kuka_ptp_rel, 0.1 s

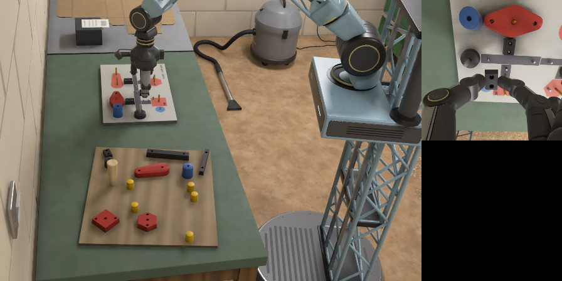R joints 0 46 -15 99 19 37 52, 736 -135 957, 1 1 -100, 21 -98 0, 18, tips 0 -22 176, 30 111 167, 0 19 178, -30 111 167. Torso joints 620. Base. Camera 540 1535 2031, -3 -79 -61, -100 -3 9

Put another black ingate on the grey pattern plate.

PTP_REL {A1 0.78, A2 0.98, A3 0.00, A4 -0.24, A5 0.19, A6 -0.80, A7 -0.39}
GRIP(2.7)
